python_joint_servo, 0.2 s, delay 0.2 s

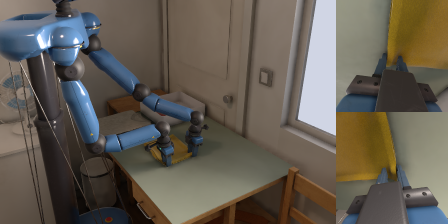R joints -18 4 95 10 -91 -10, 461 -49 18, 8 22 -97, 48 -86 -15, 29. L joints -21 43 34 -6 -84 -129, 603 38 16, -7 13 -99, -48 86 15, 30. Torso joints 717. Base. Camera 442 -1500 949, 2 91 -41, 100 -3 -2
right.servo_j([-0.317, 0.073, 1.655, 0.180, -1.582, -0.166])
right.gripper.move(0.029)
left.servo_j([-0.366, 0.758, 0.590, -0.098, -1.465, -2.249])
left.gripper.move(0.030)
torso.move(0.717)
base.move(0.000, 0.000, 0.000)

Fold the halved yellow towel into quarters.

right.servo_j([-0.322, 0.073, 1.647, 0.186, -1.574, -0.162])
right.gripper.move(0.018)
left.servo_j([-0.362, 0.746, 0.601, -0.101, -1.466, -2.251])
left.gripper.move(0.017)
